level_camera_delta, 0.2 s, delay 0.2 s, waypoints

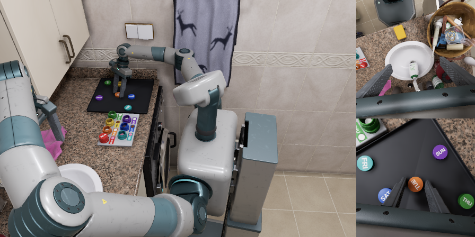R -361 1016 1347, -24 94 -24, -71 0 70, 51. L -377 618 533, 0 100 0, -22 0 -98, 128. Base. Camera 1918, -1 67 74, 100 1 0

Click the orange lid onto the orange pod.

R500502500500500500477 L501500499500500500500 B500500500
